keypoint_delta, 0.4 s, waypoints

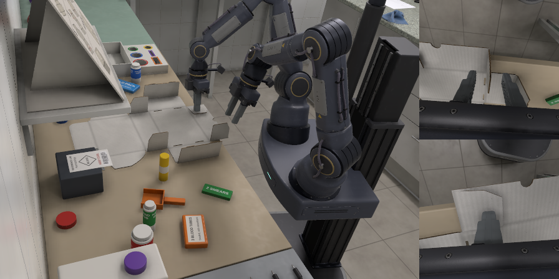R 40 804 1298, 6 98 -16, 38 -17 -91, 0. L 155 731 1148, -29 95 -12, 40 0 -92, 40. Base. Camera 826, 6 59 81, 99 -11 0

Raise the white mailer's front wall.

R501506500499501504503500495 L494517499 B500500500
